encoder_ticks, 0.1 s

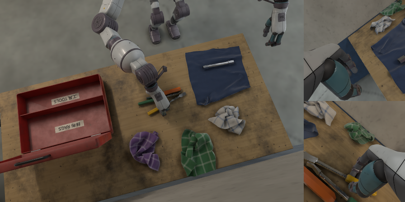R joints 97 41 -45 76 54 -71 11, 958 -338 820, 0 -1 -100, 98 18 0, 14, tips 21 40 153, 30 74 154, 6 76 154. L joints 85 47 -25 109 50 -90 25, 804 309 934, 8 -1 -100, -99 14 -8, 36, tips 21 -30 153, 30 -86 155, 6 -86 154. Torso joints 282. Base. Camera 1279 -448 2020, -29 5 -96, 30 95 -4
3154,2516,1536,2913,2663,1238,2179,14,21,40,153,30,74,154,6,76,154,3014,2581,1766,3285,2616,1027,2328,36,21,-30,153,30,-86,155,6,-86,154,282,0,0,2048

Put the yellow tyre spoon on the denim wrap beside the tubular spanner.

3158,2516,1537,2914,2665,1232,2179,1,24,62,146,29,59,149,6,70,151,3014,2581,1766,3286,2616,1027,2328,36,21,-29,153,30,-87,154,6,-87,154,282,0,0,2048
